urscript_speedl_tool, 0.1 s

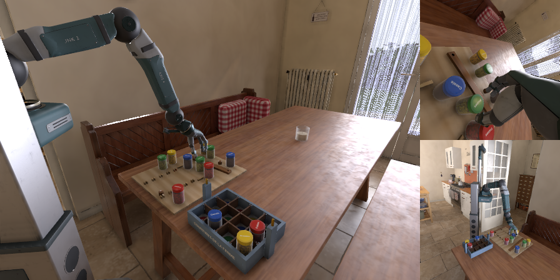R -59 449 922, 21 97 -13, 55 0 84, 52, tips 15 13 125, 24 80 125, 7 80 125. Base. Camera 1303, -1 39 92, 100 2 0

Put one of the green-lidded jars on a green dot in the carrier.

speedl(in_tool([0.020, 0.006, 0.070, 0.00, 0.00, 0.00]), a=5)
rq_move(118)
set_thumb([0.000, 0.000, 0.000])
set_index([0.000, 0.000, 0.000])
set_middle([0.000, 0.000, 0.000])
set_base([0.000, 0.000, 0.00])
